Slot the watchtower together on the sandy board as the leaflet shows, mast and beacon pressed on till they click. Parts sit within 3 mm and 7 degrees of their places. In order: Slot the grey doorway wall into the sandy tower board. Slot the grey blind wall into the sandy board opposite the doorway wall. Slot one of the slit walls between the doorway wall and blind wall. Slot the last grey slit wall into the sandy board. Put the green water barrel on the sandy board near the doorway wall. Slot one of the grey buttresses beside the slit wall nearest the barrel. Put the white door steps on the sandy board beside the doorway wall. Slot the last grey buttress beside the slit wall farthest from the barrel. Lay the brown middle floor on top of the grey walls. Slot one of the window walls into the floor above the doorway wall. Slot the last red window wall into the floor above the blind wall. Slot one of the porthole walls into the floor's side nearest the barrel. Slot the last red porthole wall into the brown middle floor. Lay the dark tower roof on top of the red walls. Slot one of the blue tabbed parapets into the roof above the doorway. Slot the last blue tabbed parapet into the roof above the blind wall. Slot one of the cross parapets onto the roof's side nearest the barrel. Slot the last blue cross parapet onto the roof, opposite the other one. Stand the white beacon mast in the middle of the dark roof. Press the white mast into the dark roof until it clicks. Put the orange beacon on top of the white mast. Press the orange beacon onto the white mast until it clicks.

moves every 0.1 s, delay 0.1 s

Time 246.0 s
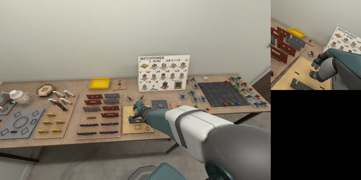C550 R495658341471596506499494600014t515532624i524561625m507562625e533542257 E552550

R470498541498500502500
R470498541499500502500
R470498541499500502500
R470497541499501502500
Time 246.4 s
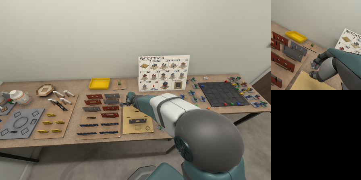C550 R483658356469595503499497600014t515532624i524561625m507562625e529549265 E552550

R471497540498501502500
R472498538498501502500
R479499529
R486499519500501501500
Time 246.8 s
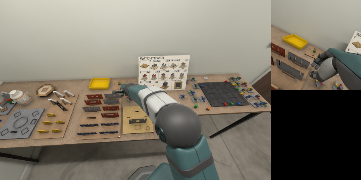C550 R470657374467594500500500600014t515532624i524561625m507562625e522562276 E552550

R494498509
R499499503
hold
hold
B499500501
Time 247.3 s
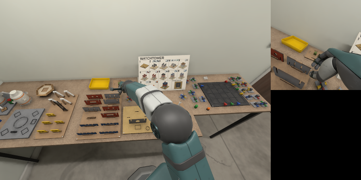C550 R468656377466594500501500600014t515532624i524561625m507562625e521564278 E552550

B492500509
B481500520
B475499527
R497499498 B481500522
